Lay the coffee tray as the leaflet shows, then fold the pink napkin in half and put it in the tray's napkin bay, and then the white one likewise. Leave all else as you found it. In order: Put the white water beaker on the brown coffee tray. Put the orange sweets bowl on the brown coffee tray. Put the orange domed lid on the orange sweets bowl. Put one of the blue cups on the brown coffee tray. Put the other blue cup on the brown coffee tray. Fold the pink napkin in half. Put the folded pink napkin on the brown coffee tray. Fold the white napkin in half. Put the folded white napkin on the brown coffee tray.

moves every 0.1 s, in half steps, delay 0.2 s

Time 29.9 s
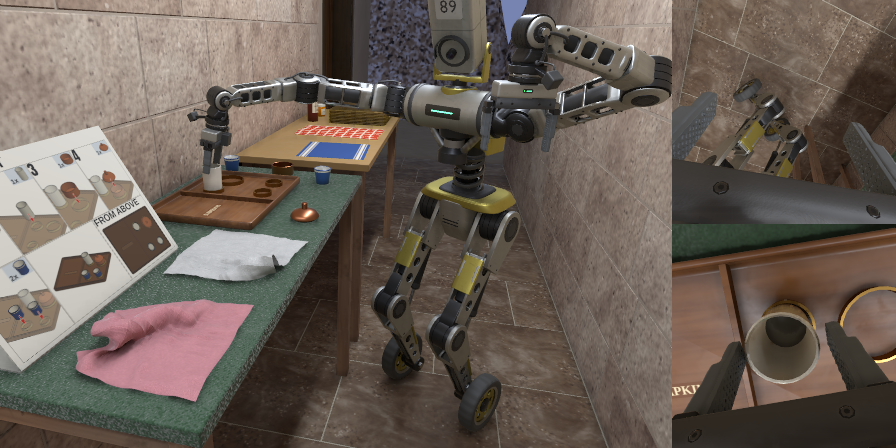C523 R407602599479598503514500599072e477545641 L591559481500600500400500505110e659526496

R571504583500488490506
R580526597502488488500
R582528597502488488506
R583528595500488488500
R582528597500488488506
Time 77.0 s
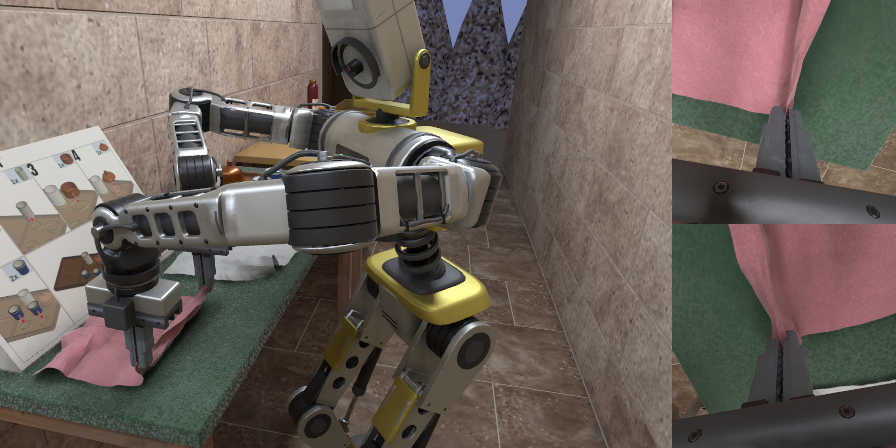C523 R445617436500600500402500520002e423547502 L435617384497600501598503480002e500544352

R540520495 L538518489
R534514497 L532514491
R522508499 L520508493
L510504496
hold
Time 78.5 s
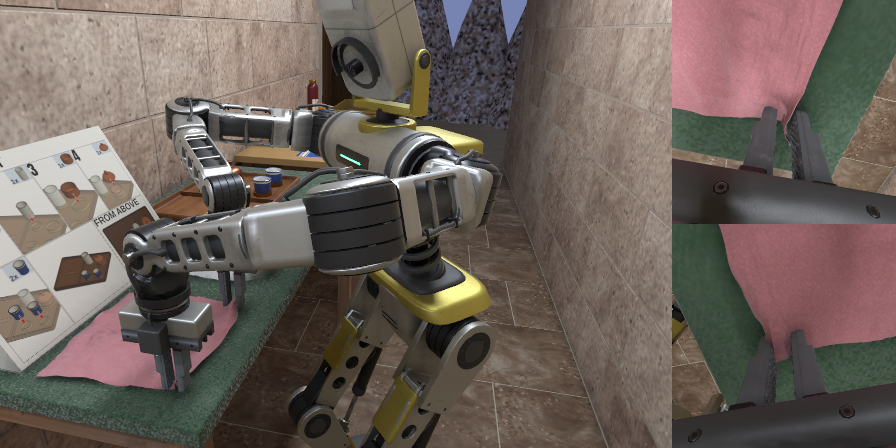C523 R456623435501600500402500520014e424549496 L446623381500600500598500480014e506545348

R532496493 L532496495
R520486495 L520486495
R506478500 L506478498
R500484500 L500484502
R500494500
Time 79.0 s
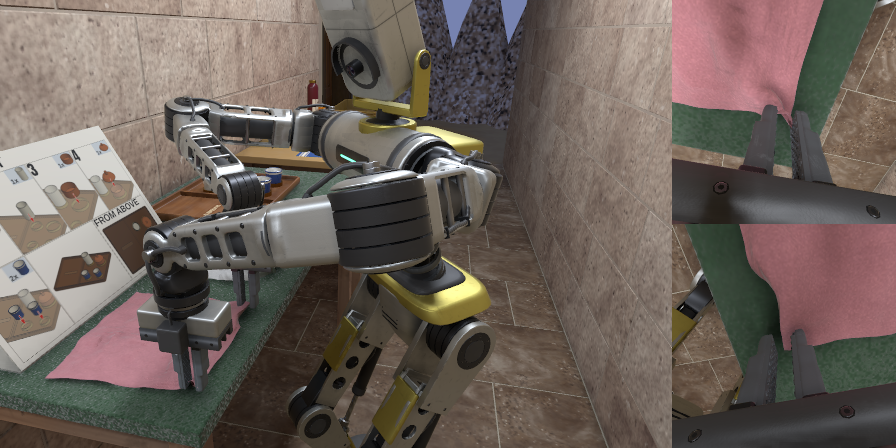C523 R462620434500600500402500520014e425548493 L452620380500600500598500480014e511543345

L500500500
hold
R500496500 L500496500
R500480500 L500478500
R492462502500500500517 L492460500500500500517
R456456510 L456456506
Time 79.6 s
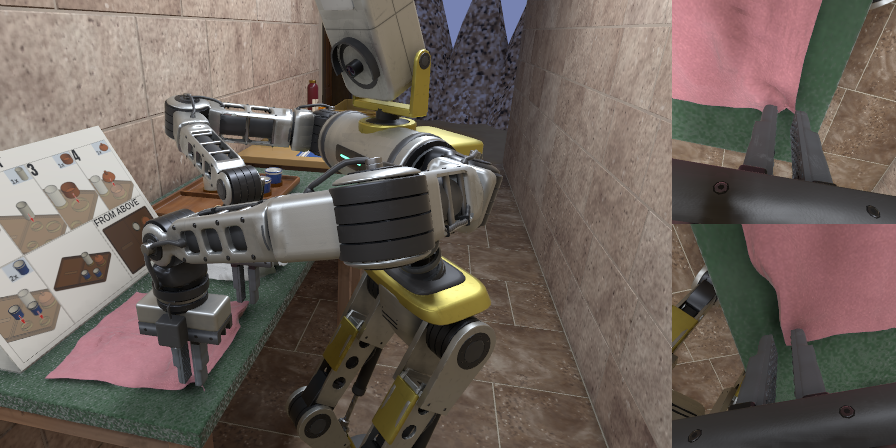C523 R462619434501600500402500520014e425547493 L452619380500600500598500480014e511542345

R416460515500498500535 L416462513500498500518e439486542
R393474522 L393474518
R393486522500498500507e496498560 L391484518500500500508
R415492517e499498540 L414494513500500500500
R442496512 L442496508
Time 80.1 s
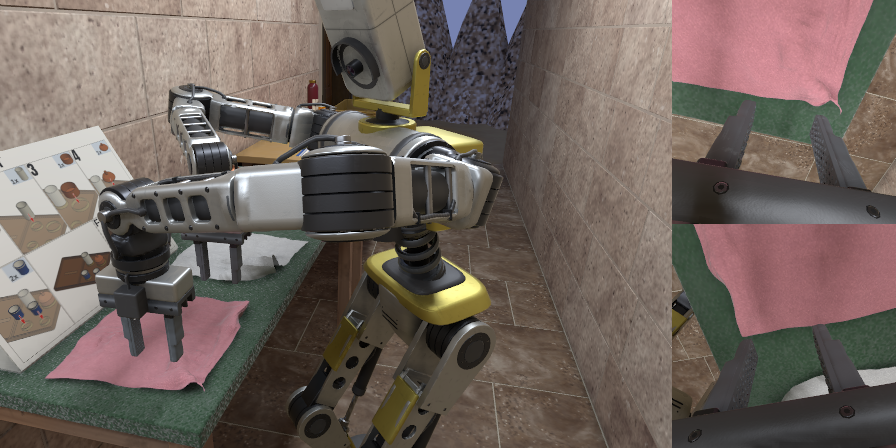C523 R444609437501600500402501519056e424544507 L434609383501600500598499481056e496540357

R472498505 L472498503
hold
R500500500 L500500500
hold
R500502500 L500504500
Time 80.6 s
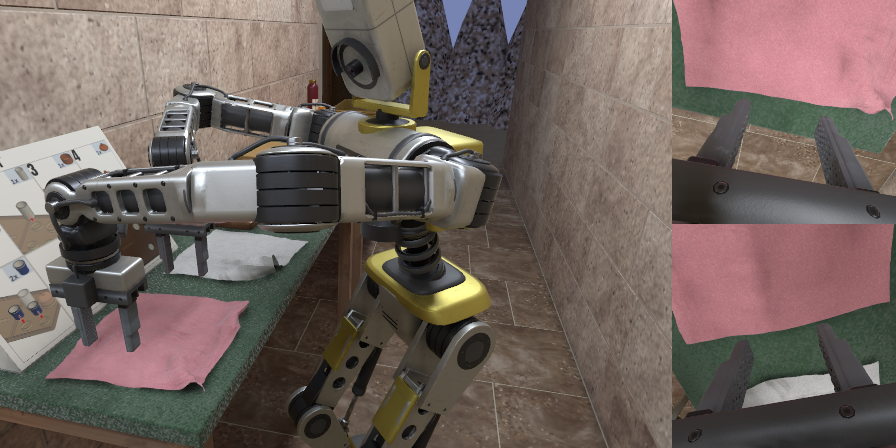C523 R433608439501600500402500518056e424544510 L423608385501600500598499481056e491542362

R504516500500498500500 L504516500500498502500
R506532500 L508532502
R510548502500498502500 L512550502498496500500
R510558504500498502500 L514558503498496500500e502518494
R508552502 L512552502e502516494
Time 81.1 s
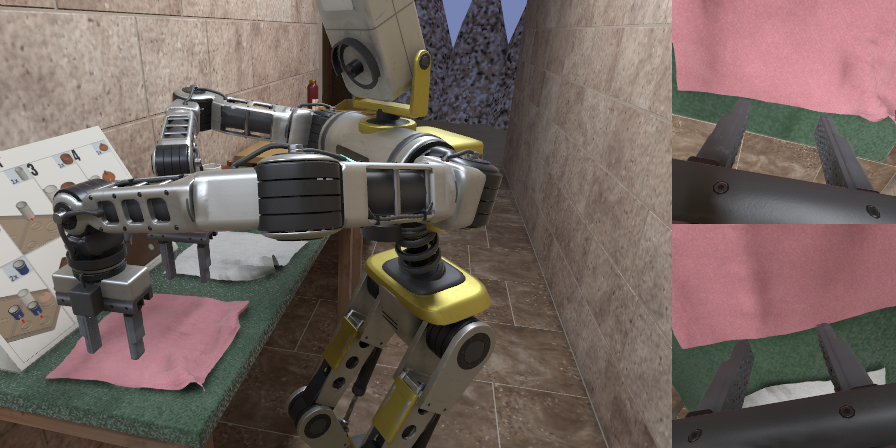C523 R435614440500600500401500517056e423547510 L425614385500600500599500483056e491545361

R504538500500498500500 L506538502
R502528500 L502530502
R500524500500500500489 L502526500500500500488
R500514500 L500514500
R498512500500500500490 L498510500500498500490
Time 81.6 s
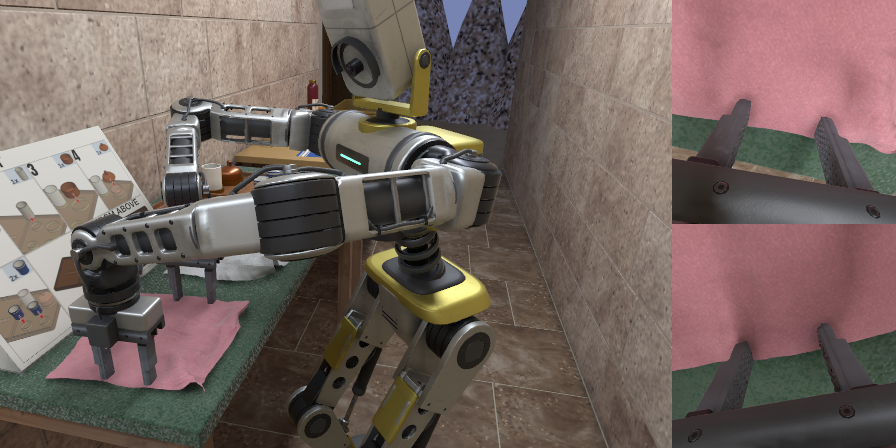C523 R436624440500600500401500516056e423551508 L427624386500600499599500484054e491548360

R496512500500498500490 L498512500
R494512502500498500490 L498512500500498502490
R496512502502498500490 L498512500500498502490
R498512502502500500490 L498512500502498500490
R498512502502500500490 L496512500502498500490
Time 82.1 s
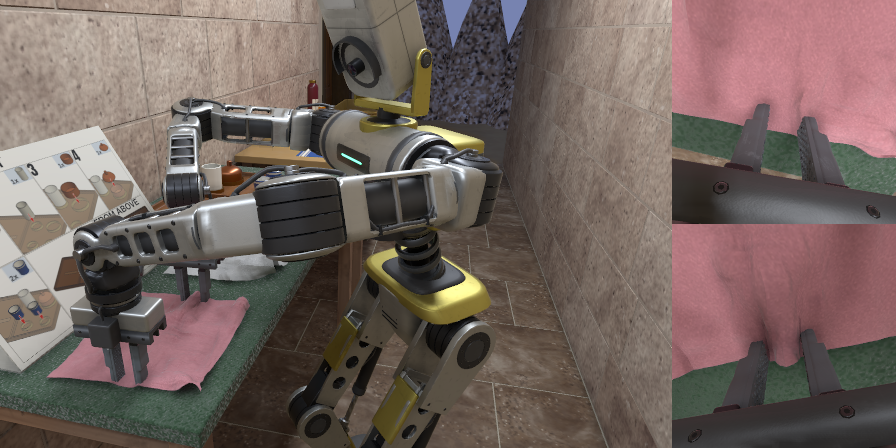C523 R436624440500600500401500514026e423551509 L427624386499600499599501485026e491549360

R496512502500498500490 L496512500500498500492
R496512502502498500491 L496512500500498500492
R496512502502500500495
R498506502 L498506500500502500495
R498502502500502500500 L498500500
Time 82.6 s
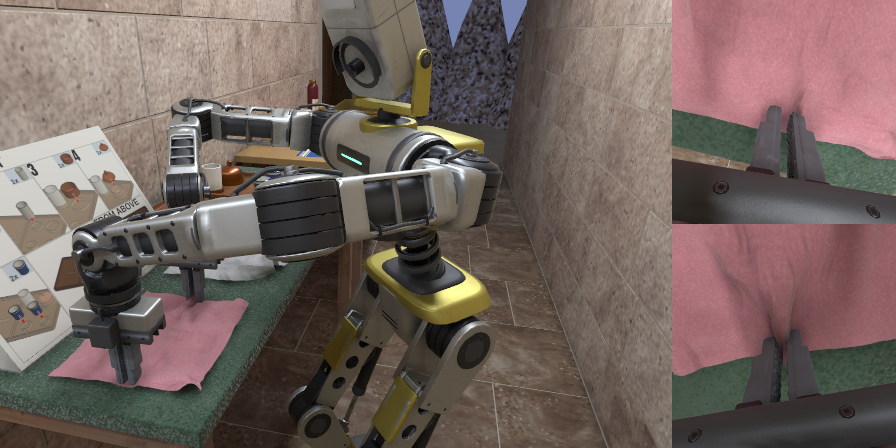C523 R436624440500600500401500514002e423551508 L427624386500600499599500487007e491549360

R498500502
hold
hold
L500488500500500502515
L500476500500500502540
L500470500500500500540
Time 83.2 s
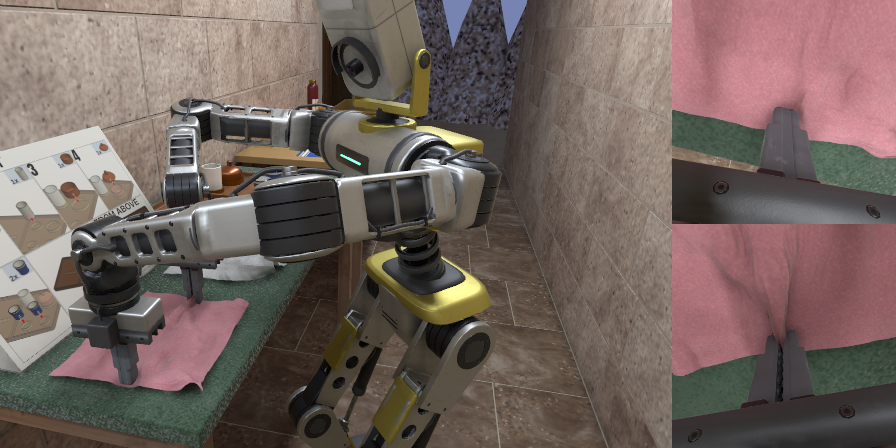C523 R436624440500600500401500514002e423551509 L427624386500600499599500486001e491548360

L500474500500500500516
L500486498
hold
L500500500
hold
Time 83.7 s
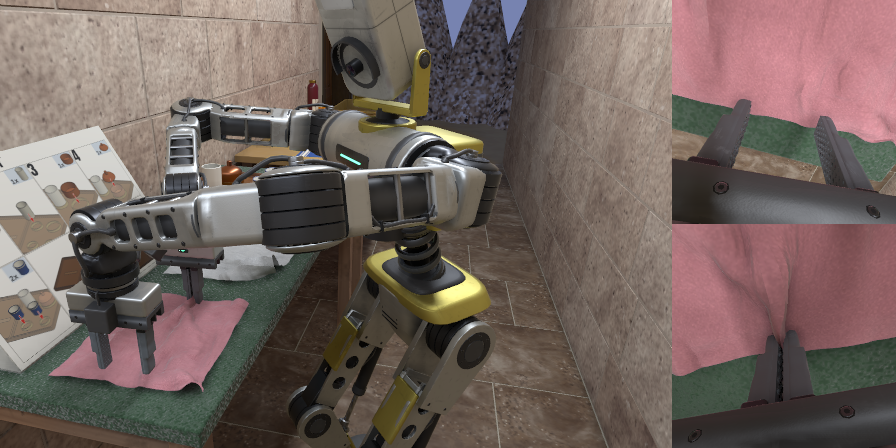C523 R436624440500600500401500514002e423551509 L427618386499600499599501486056e492546359

hold
L500510500502502498500
L500522500502504498500e492506506
L500526500500504498500
L500524502
L500524502
L500522500500500500492
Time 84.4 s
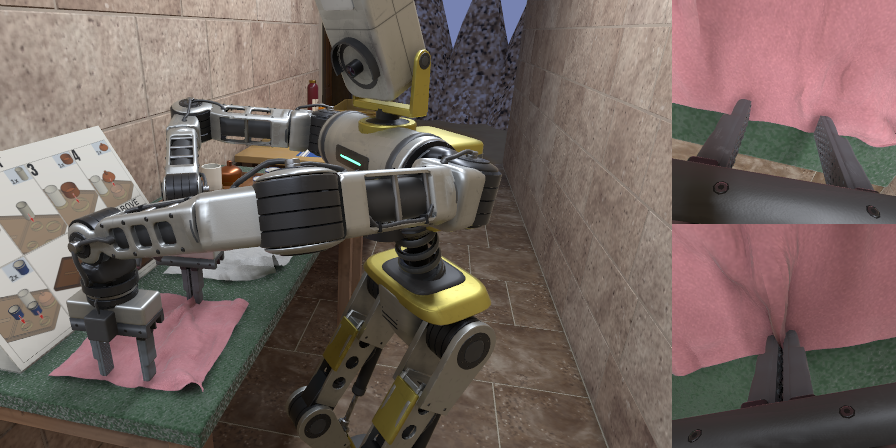C523 R436624440500600500401500514002e423551509 L427622386500600500599500483056e491548360

hold
L500512498500498498490
hold
L502512498500498500490
hold
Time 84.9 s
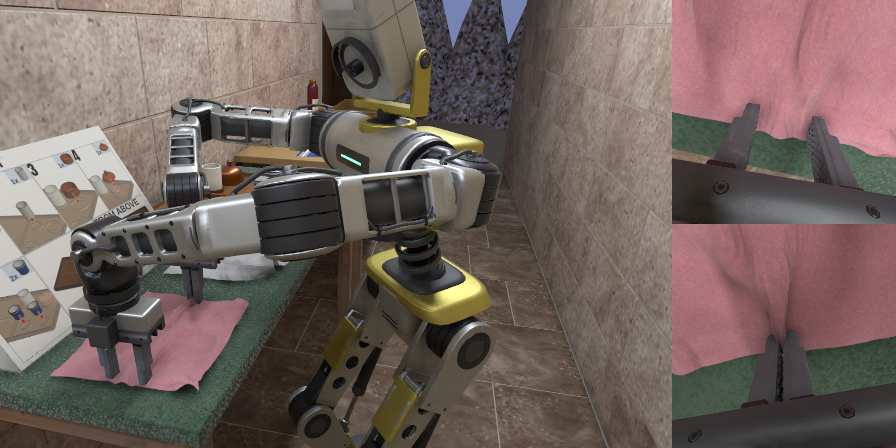C523 R436624440500600500401500514002e423551509 L427624386500600500599500484041e491549361

L502512498500498498490
L502512498500498498490
L502514500500498500492
hold
L502514498500498498493
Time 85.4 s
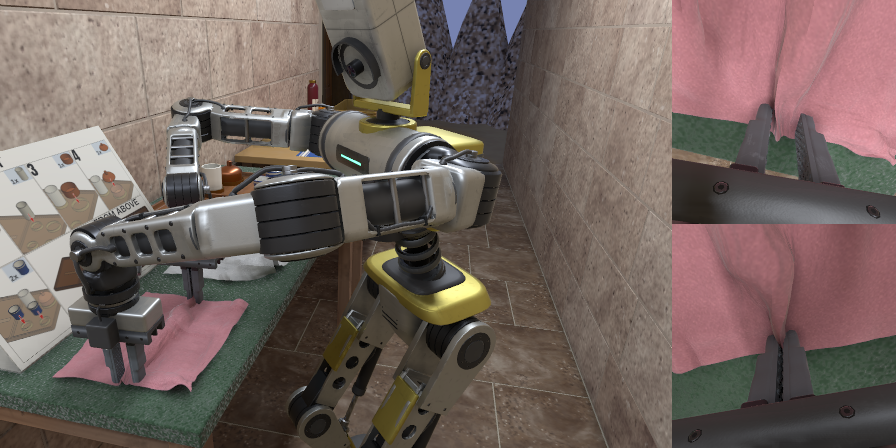C523 R436624440500600500401500514002e423551509 L427624386500600500599500486015e491549360

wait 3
L502512500
L502506500
L502500500500504500495
L504498500
hold
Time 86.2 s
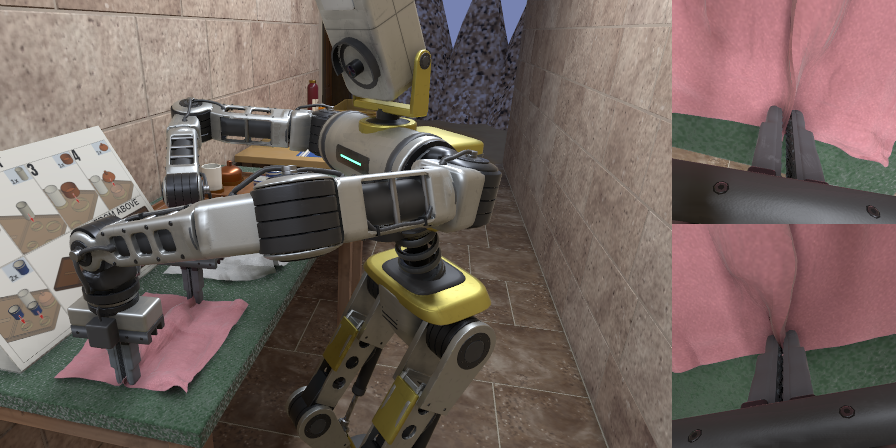C523 R436624440500600500401500514002e423551509 L427624386500600500599500486006e491549361

hold
hold
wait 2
R500484500 L498484500
R500464500 L498464500
R500440500 L500440500
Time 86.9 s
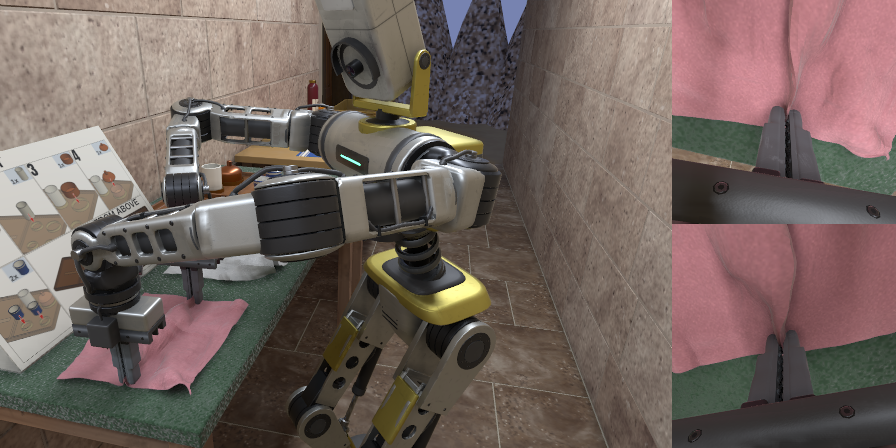C523 R436623440500600500401500514002e423551509 L427623386500600500599500485002e491548360

R500424500 L502424500e508462500
R500412500 L500410498e508452504
R500408500 L498406500e508452508
R496408504 L498408504
R490414510502498500500e511460514 L498414510500498498500
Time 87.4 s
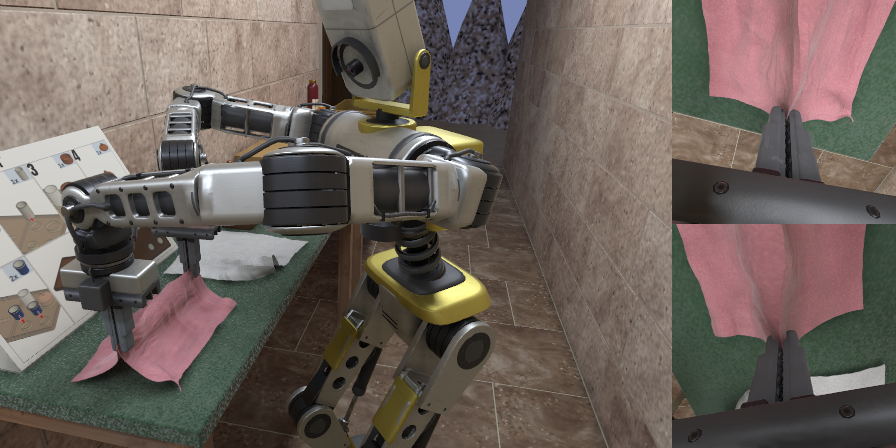C523 R436604440500600500401500514002e424541511 L427604386500600500599500485002e494537360

R473436525502484500500e509472528 L503436522500484494500
R451464538500468500500 L509464536500468488500
R436486548500460500500 L512486548499460486500
R430496551500458500500 L510494556501458486500
R432500551500458500500 L510498560501456486500
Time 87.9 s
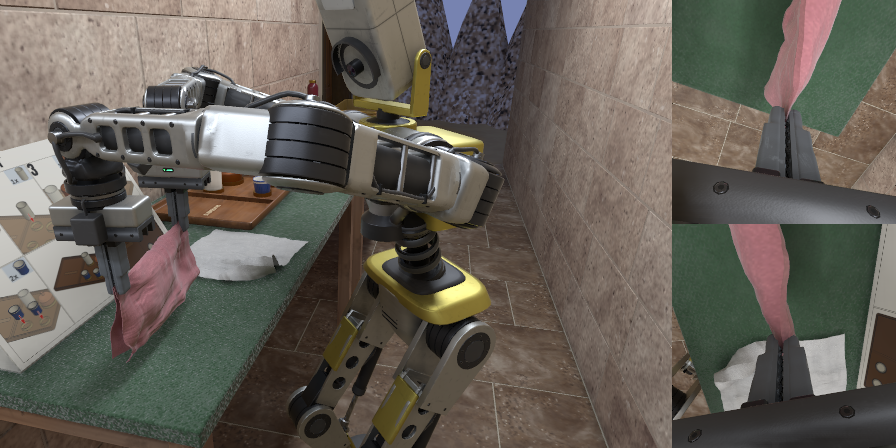C523 R428587446500600500400500499002e426537520 L428587392506600500600494500002e491531366

R432500547500458500500 L510500564503458486500e479494535
R435502542502458500500 L508500564503460486500
R441502536502462500500 L506498560504462488500
R455500526500470500500 L506500548504470492500
R471500517500480500500 L503500532504480494500
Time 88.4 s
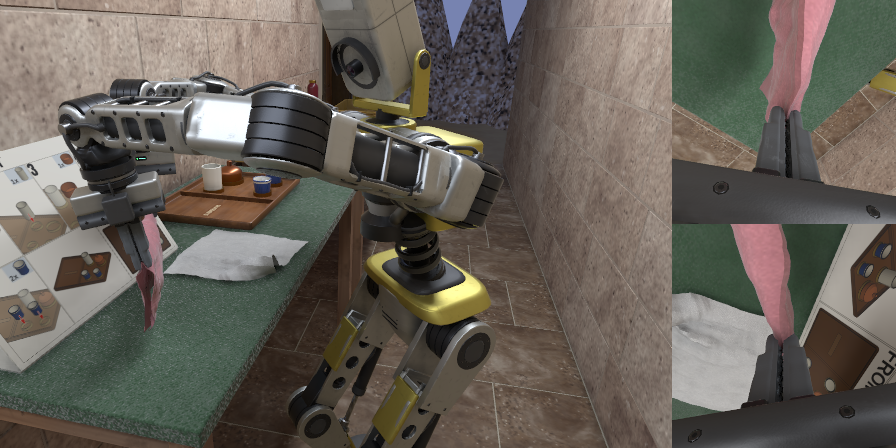C523 R410587459500600500408500461002e427541529 L431587408517598507591481538002e486530375

R486500509 L501500518
hold
R500500500
hold
hold
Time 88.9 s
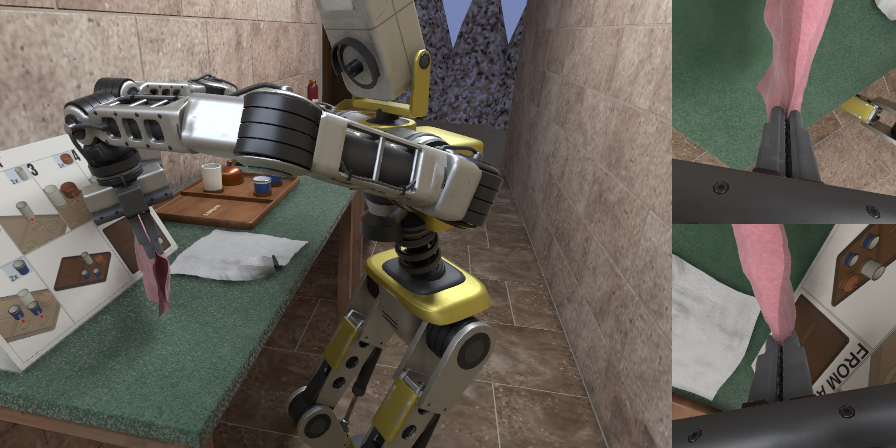C523 R405587462500600500413500451002e427542530 L431586414520597511585477548002e485531377

R500500500500498500500
L500500498500498500500
B500500505
B500500514
B500500525
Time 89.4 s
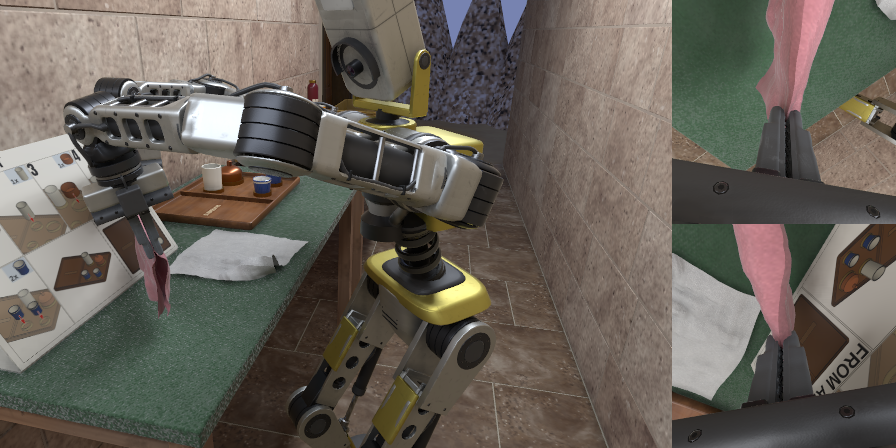C523 R405587462500600500414500450002e427542529 L431586414520597511584477548002e485531376

R500500498 L502500498 B500500535
B500500545
R502500498 B500500554
R502500498 B500500562
B500500568
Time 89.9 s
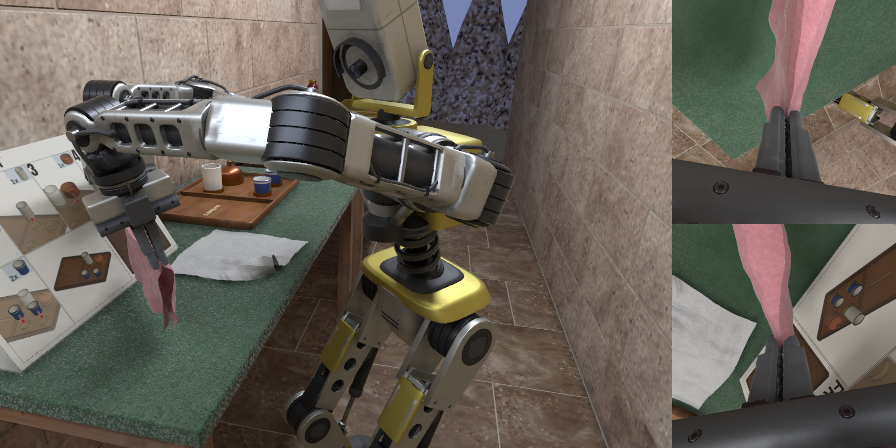C523 R406587449500600500419500441002e421542518 L437586404519597513579477557002e495531372

R500500498 B500500573
B500500577
L502500498 B500500579
B500500579
B500500579
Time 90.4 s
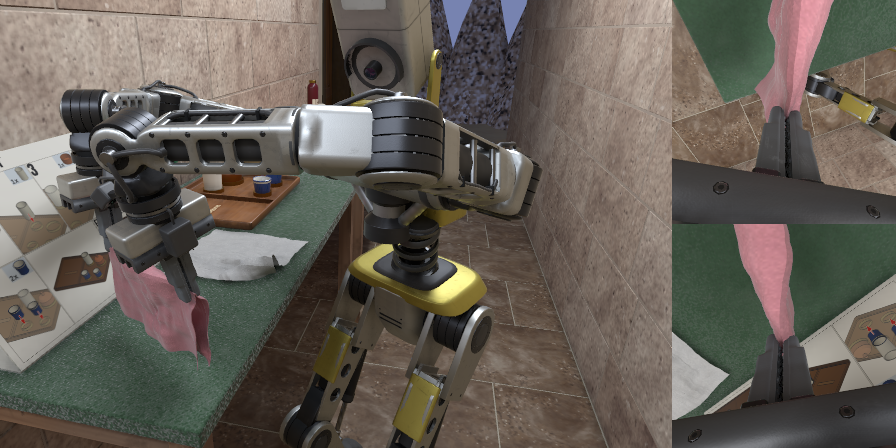C523 R414587416500600500437500422002e411542487 L456586381515597517562477575002e520531365

B500500577
B500500573
B500500568
L498500502 B500500561
B500500554
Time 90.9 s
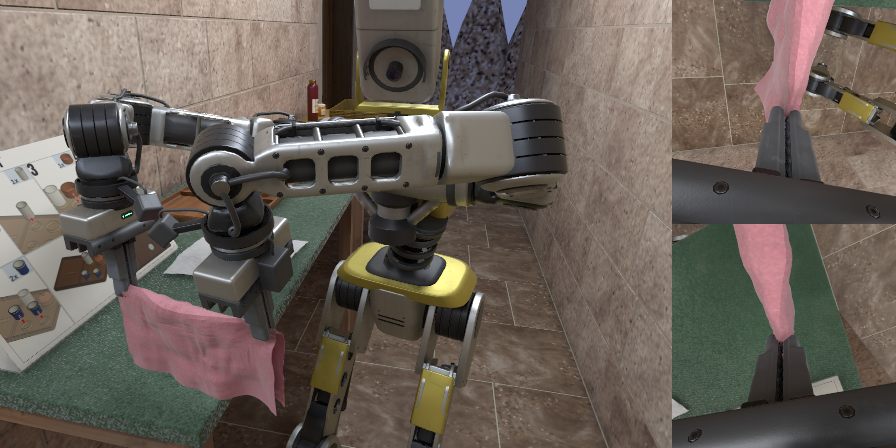C523 R433587384500600501462501407002e409542451 L484586362509597521537477590002e549531365

B500500545
R498500502 B500500535
B500500525
L498500500 B500500514
R498500500 B498500505
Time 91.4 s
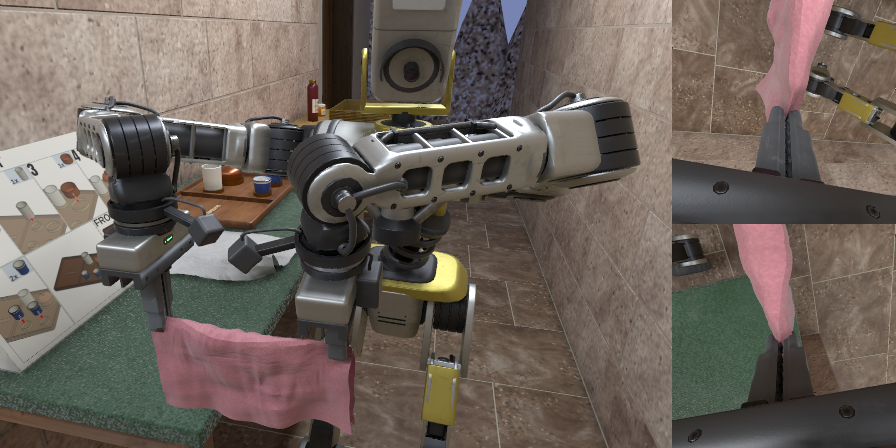C523 R450587366500600501480501402002e414542428 L504587354505597522520477595002e567531370

B492500500
L498500502 B481500499
B470500500
B459500500
B451500500
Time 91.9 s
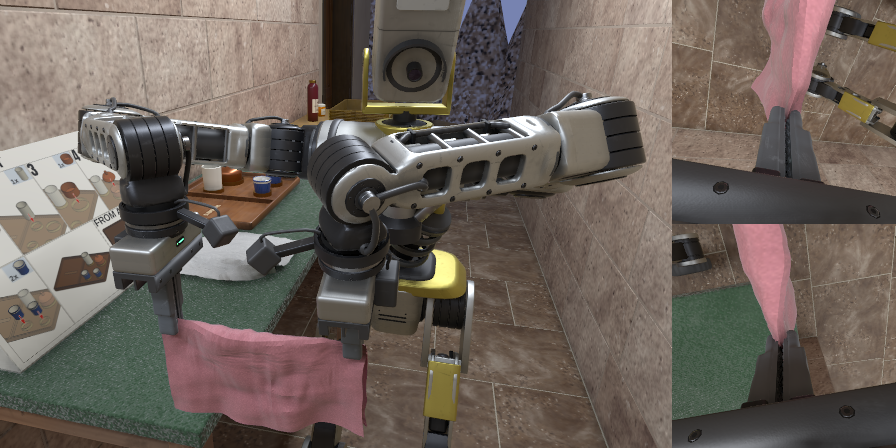C523 R453588369500600501483501402002e416542432 L507587359505597523517477596002e571531378

B444500500
B438500500
B434500500
B433500500
B434500500
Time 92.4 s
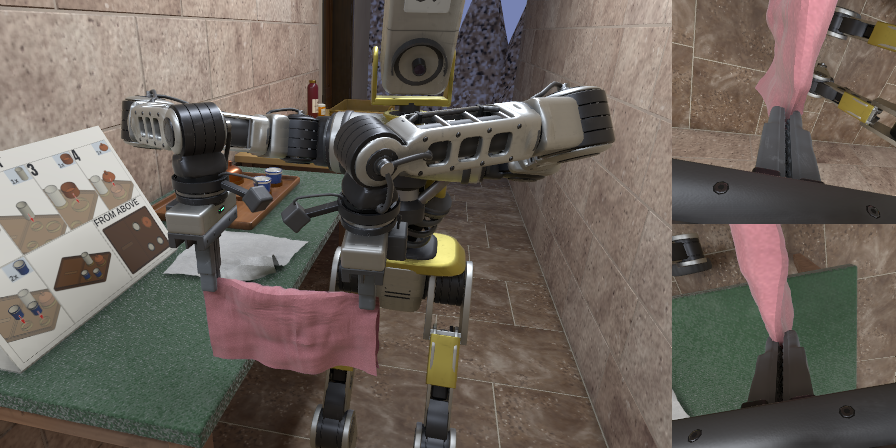C523 R460587398500600501483500401002e424542462 L514587387505597522517477596002e578531408

R500500500 B437500500
B441500500
B447500500
B455500500
B464500500
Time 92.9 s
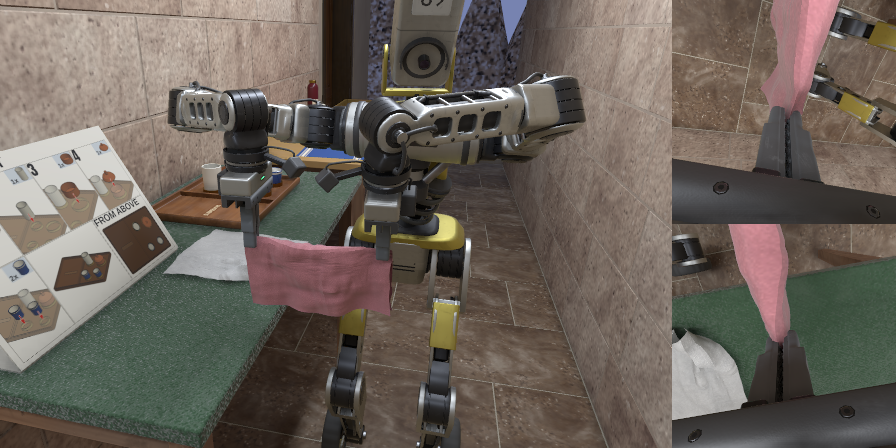C523 R468587432500600500483500401002e431542495 L522587421505597522517477596002e586531441

B474500500
B486500500
B496500498
B500500493
B501500484
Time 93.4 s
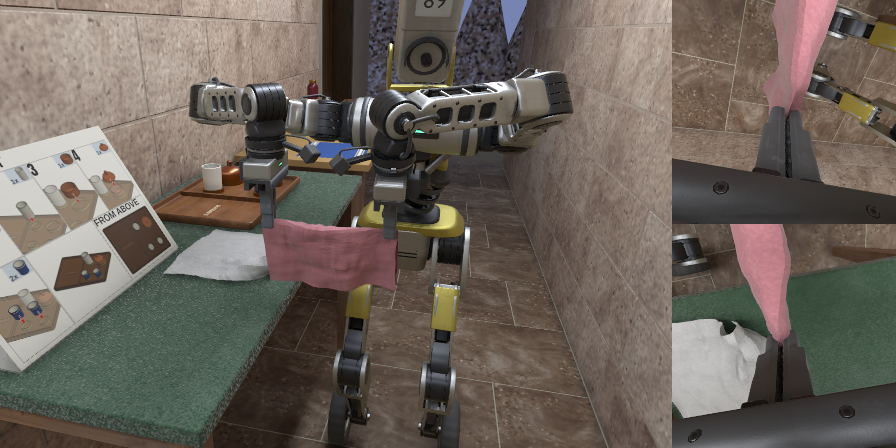C523 R472587446500600500483500402002e434542507 L525586436504597522517478596002e588531452

B500500474
R498500502 B499500465
L498500500 B499500457
B500500449
B500500441
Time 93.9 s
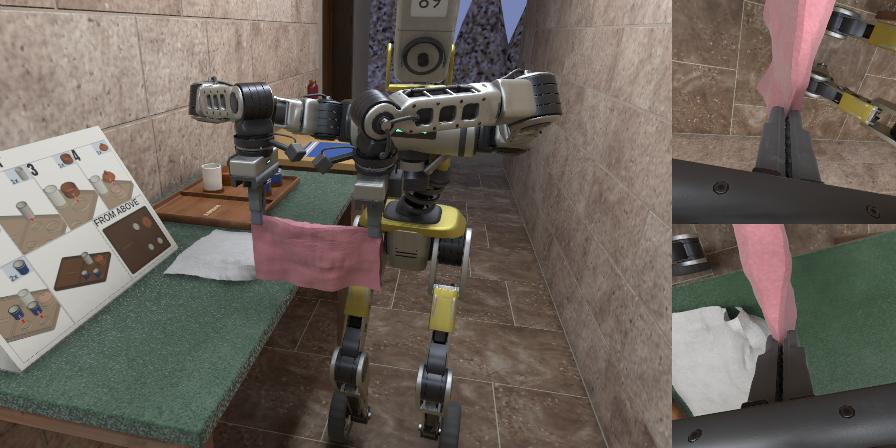C523 R463587453500600500474500403002e430542520 L515587438507597522526477594002e578531449

R498500500 L498500500 B500500435
R498500502500502500500 B500500430
L500500502500502500500 B500500425
L500500500 B500500422
B500500420
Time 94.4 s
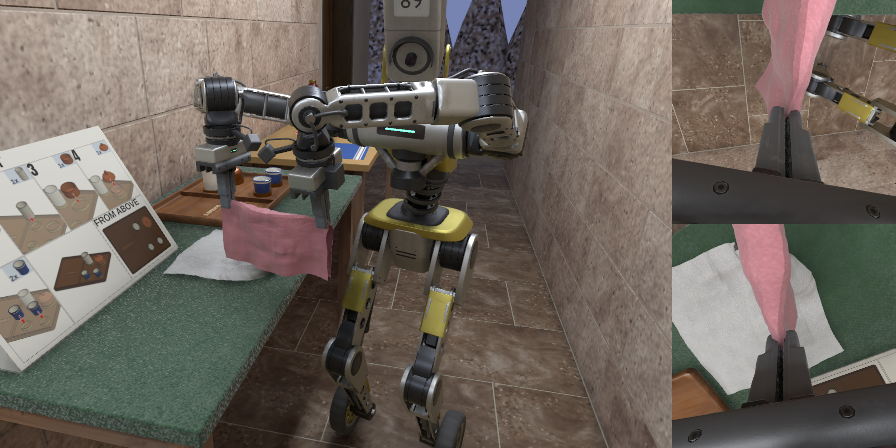C523 R443587477500600500451500413002e428542551 L491587450512597520547477585002e553531446

B500500418
L500500500500500502500 B500500418
B500500419
B500500422
B500500426
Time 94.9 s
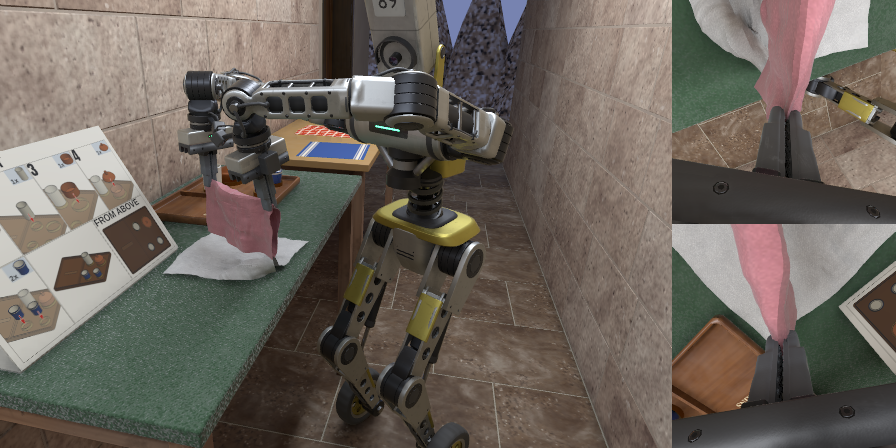C523 R428587513500600500427500431002e435542588 L465587473517597515571477567002e523531450

B500500430
B500500435
B500500441
B500500449
B500500457
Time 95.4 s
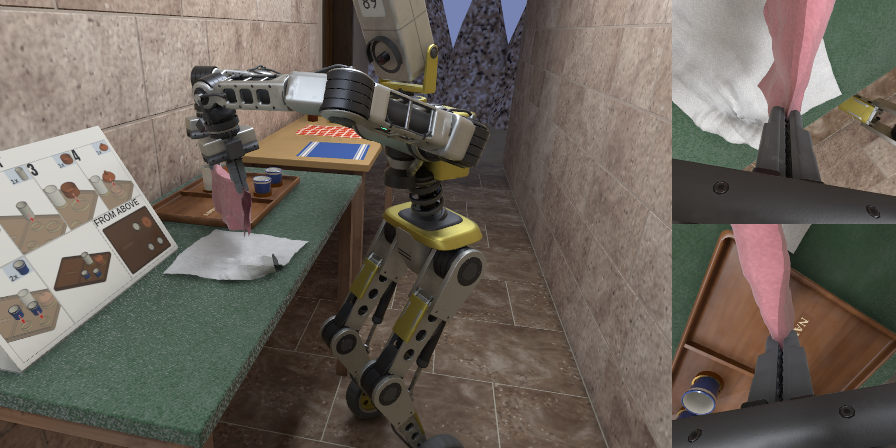C523 R424587545500600500413500451002e447542612 L450587496520597511585477547002e504531458

R500500498 L502500498 B500500465
B500500474
R500500498 B500500484
R500500496 L500500498 B500500493
hold
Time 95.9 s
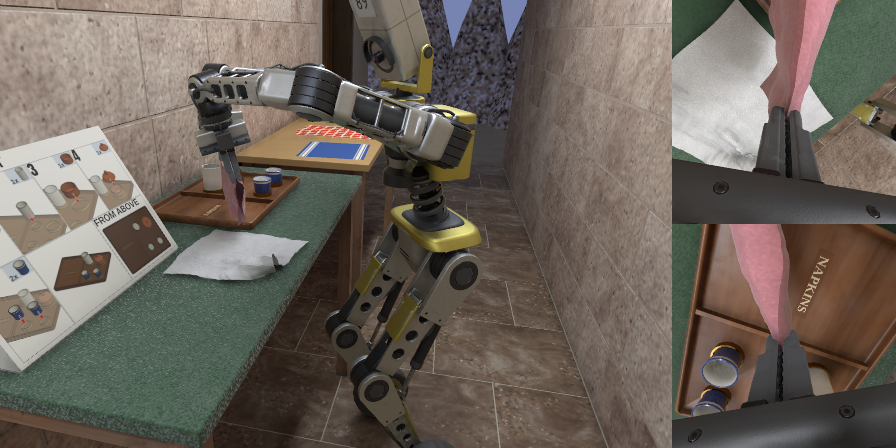C523 R425587565500600500406500466002e459542628 L443587513521597508592478533002e490531467

hold
hold
hold
hold
R490500506500494500500 L502500512500494498500
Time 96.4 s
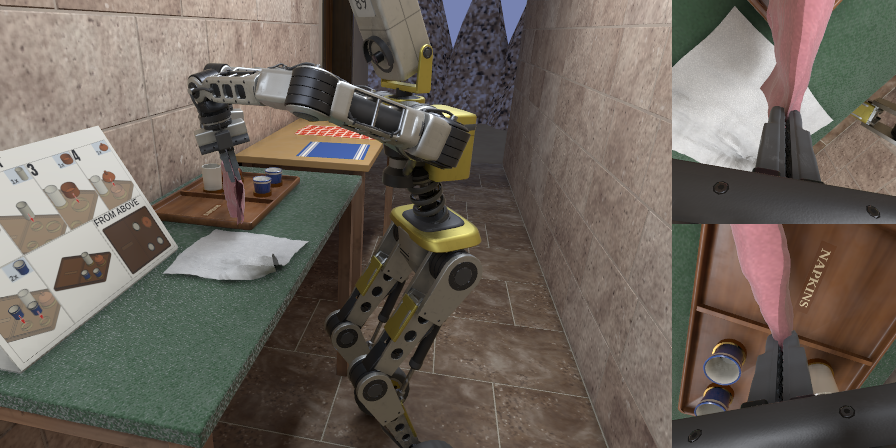C523 R426587565500600500406500466002e459542628 L443587513521597508592478533002e490531467

R479500515500484500500 L507500526502486496500
R467500525500474500500 L510498544504476492500
R457500530500468500500 L512498560506466490500
R449500534500462500500 L513498572508462490500
R447500534500460500500 L513498576508460490500e493500526
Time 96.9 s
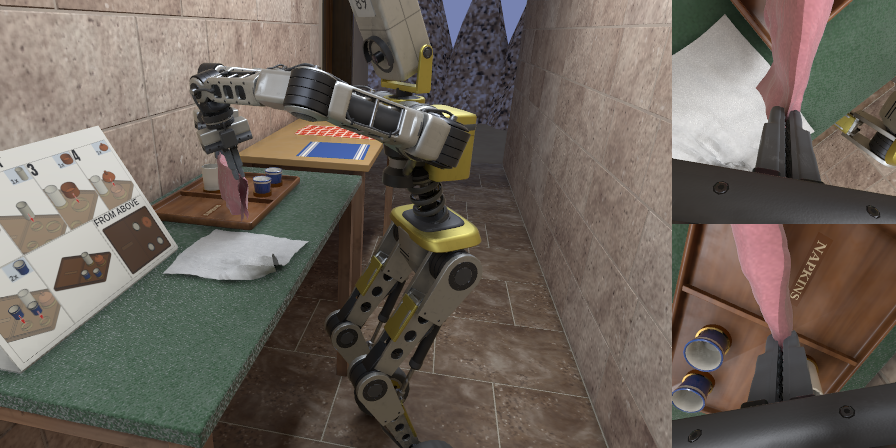C523 R419587570500600500413501451002e459543628 L445586522524596514583472547002e489532470

R449500530500458502500 L511500580510458490500e493498528
R453500528500458502500 L509500584510458490500
R455500526500458500500 L507498584512458490500
R455500526500458500500 L503498586512458492500
R457500524500458502500 L501500588512458494500
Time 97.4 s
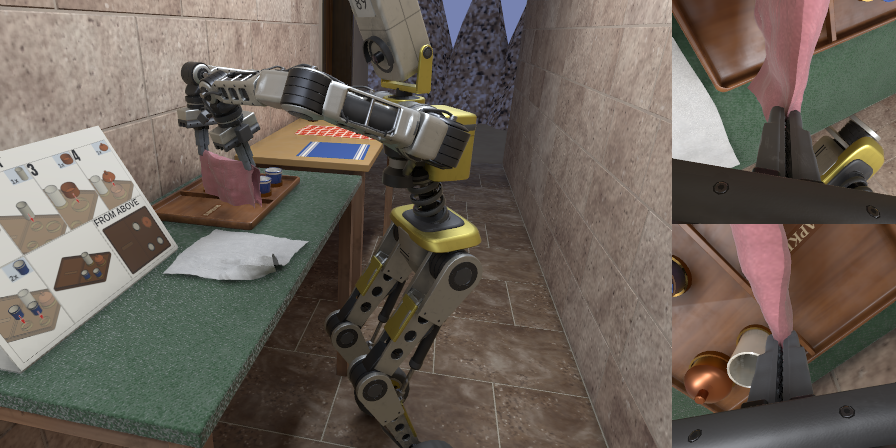C523 R407587577500600500435500424002e458544627 L448586542525592529560462570002e487532476

R461500521500458502500 L499498590514458493500
R467500517500458500500 L497498588514460493500
R470502513500462500500 L495500580512462496500e493516524
R478510509500472500500 L494510556508472498500e492524512
R486520503500484502500 L495520530506484498500
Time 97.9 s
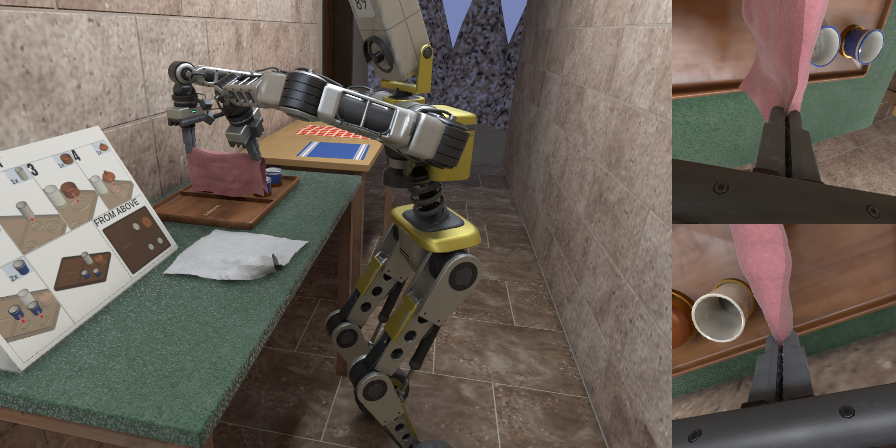C523 R396588583500600500471500404002e456545621 L448586567515586548525449583002e485535485

R492532492 L494532506
R495542486500498500500 L496542488500498500500
R495544476496500500500 L493544474492498502500
R491542466490500502500 L493544464482500505500
R491542460486500505500 L491546460474500507500
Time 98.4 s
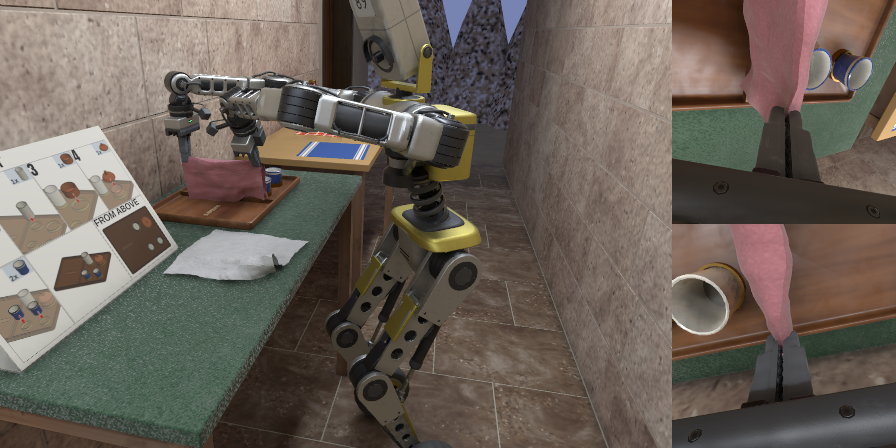C523 R393596581500600499479499402002e454548619 L446595568512586550518449584002e484541484

R490544456486500505500 L490548456472500507500
R490544454486500503500 L490548454472500505500e502490512
R490544452486500503500 L490548452472500505500
R490544452484500505500 L488548454472500507500
R488542454484500505500 L488546454472500507500
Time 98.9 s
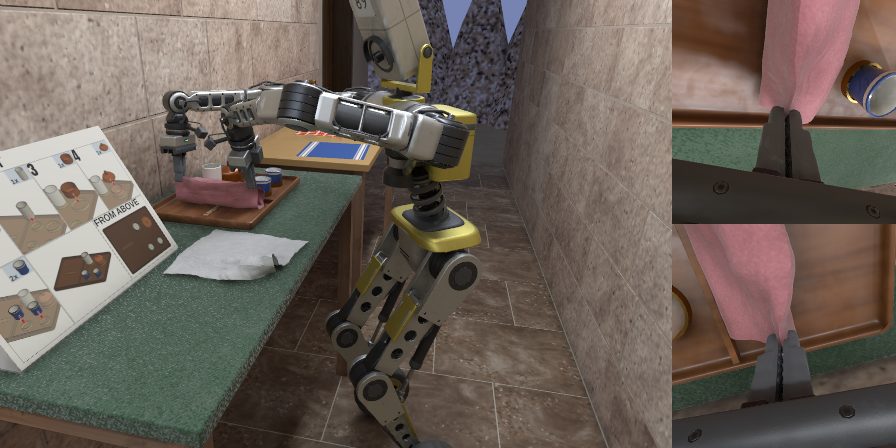C523 R390608569497599486479486403002e453555616 L444608557507596528521472594002e484539486

R489536460486500503500 L490540458474500507500
R491530462488500502500 L493534462476500505500
R493522464490500502500 L493526464482500505500
R493516464494500502500 L491520464488500502500
R493514468496500502500 L493514466490500502500
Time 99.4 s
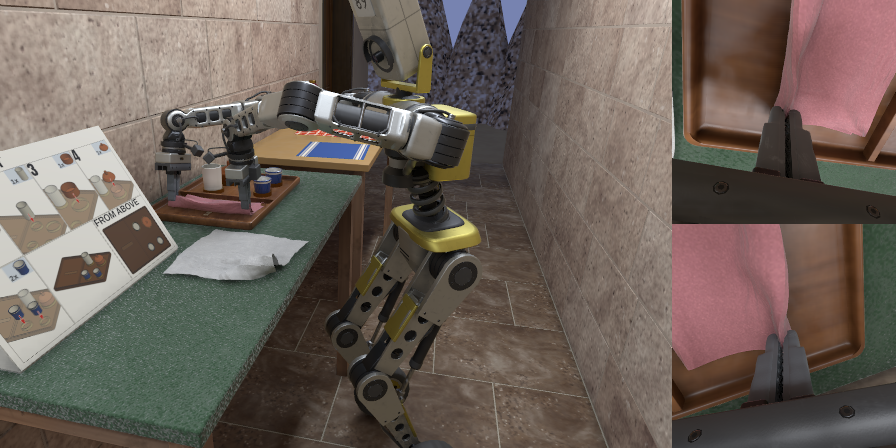C523 R388617559494597475479475406002e452560612 L441617547502600507522493597002e484540489

R493510472496500502500 L493510472490500502500e498510492
R495506484 L495506484
R500502492498500500500
R500500500
hold
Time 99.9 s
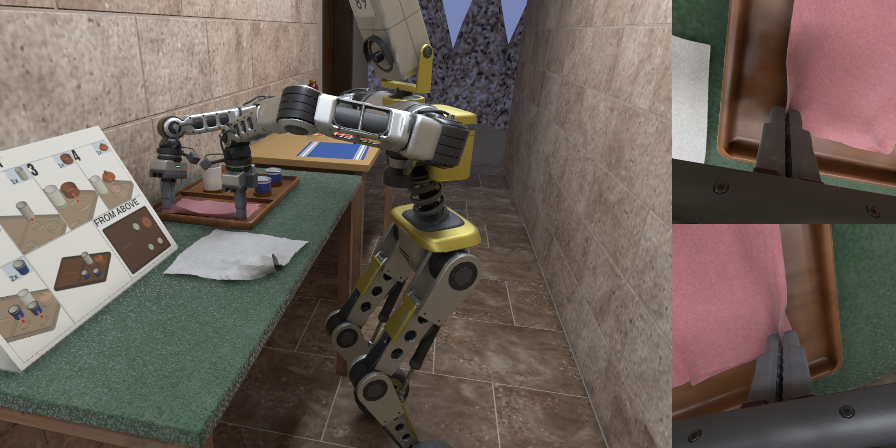C523 R386620552493596472479471407002e451563607 L440620540500600500522500598002e483542487

R500500502500500500512 L502500500500500500512
hold
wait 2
R500500498 L498500498
R495500484 L495500486
R493498472 L493498472
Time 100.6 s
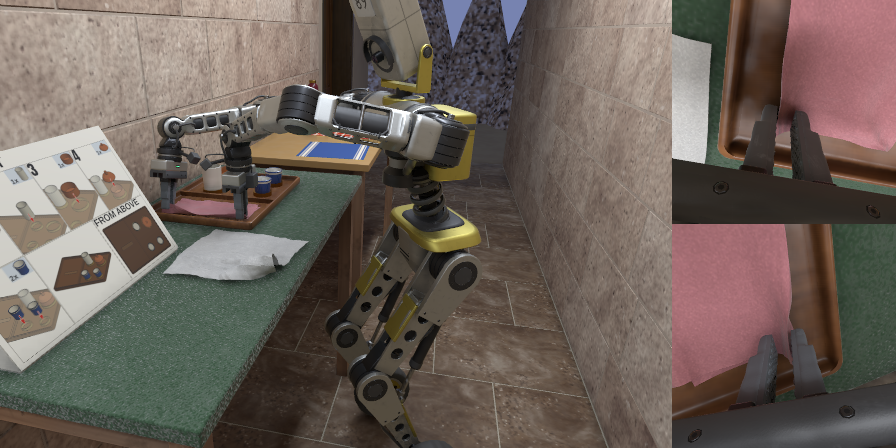C523 R386620553493596472479471407014e451563607 L440620540500600500522500598014e483541487

R495486474 L495486474
R497476486 L497476486
R500480496 L500480496
L500494500
hold
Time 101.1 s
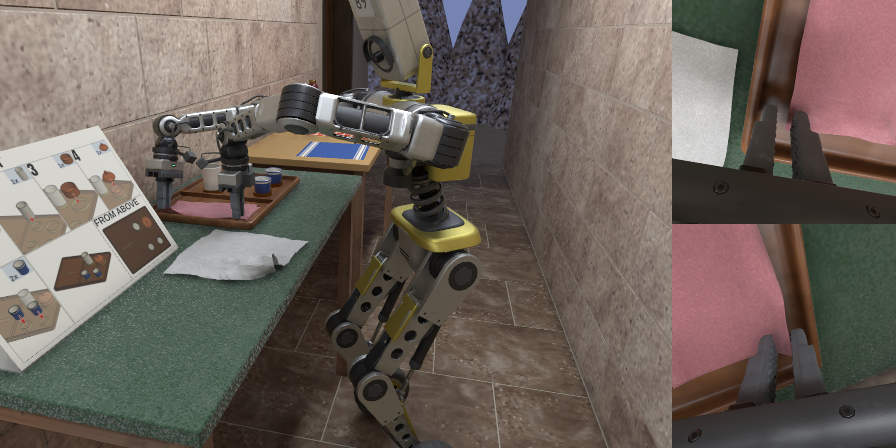C523 R385616548493596472479471407014e450561602 L439617535499600500522500598014e484540483

hold
L500478500
R500498500 L498460492500504500504
R500482500 L487458462500524500500e509478476
R502464498500502500503 L477468431500548500506
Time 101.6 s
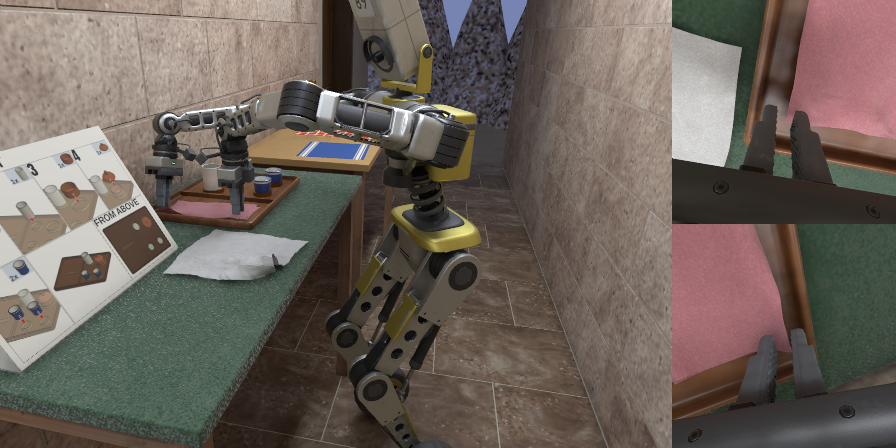C523 R385616548493596472479471407014e450561602 L438612535500600500523500597018e485538483

R518460487502518496500 L466480399500568500500
R537466479504540492506 L462494383500580500505
R555482468508560490500e503470520 L460500379498582500500e510518442
R569492459510574488506 L460500383498580500506e510516454
R578500455509584484500 L460500381498582500500e509522460
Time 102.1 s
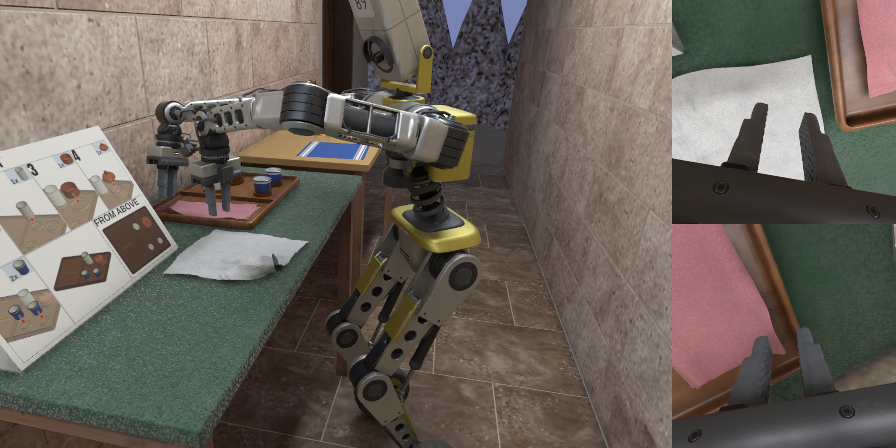C523 R392608543491597477454475415023e450555606 L429608509500600500575500566029e487539467

R582502453509590484506 L460502377498586500505e507528466
R584502451509592484500 L460500379500584500500e503528478
R586500451509590484505 L462498387500578500500e496528494
R582500455507586484500 L471498413498562500500
R575500459507580486500 L480500441498544500500
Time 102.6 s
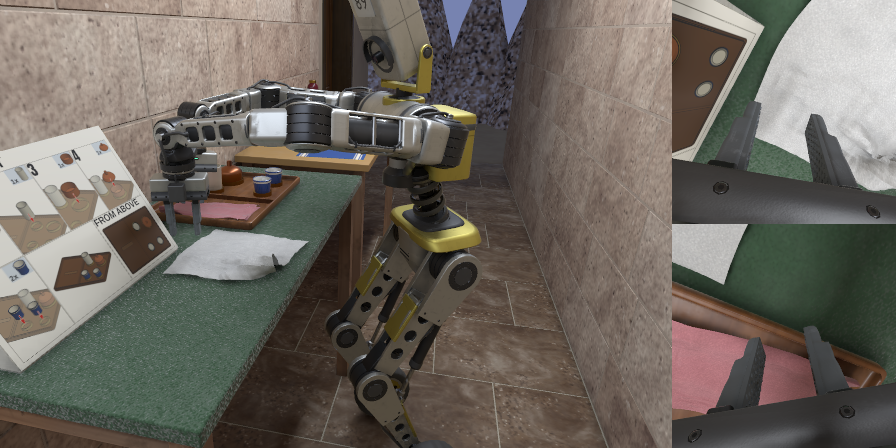C523 R415608531493599493404491474040e450550599 L419608477500600501600500498040e488546460

R559500468506562488500 L489500470498524500500
R541500476504542492500 L496500490500510502503
R522500487502524496500 L498500500
R508500496502508498503
hold
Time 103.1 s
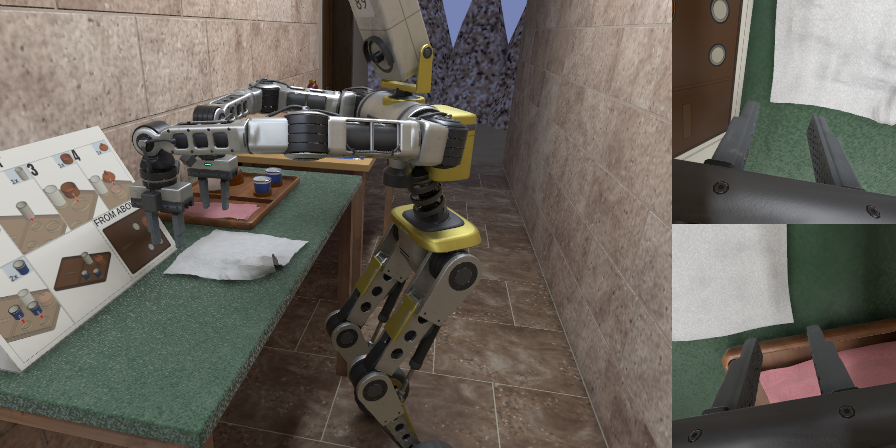C523 R428608523500600500403500523040e450549592 L416608469500600500597500477043e488549461

hold
hold
hold
R500516498498502500500 L500516502498500498500
R500534498 L500534502
R500552498500502498500 L502552504500502498500
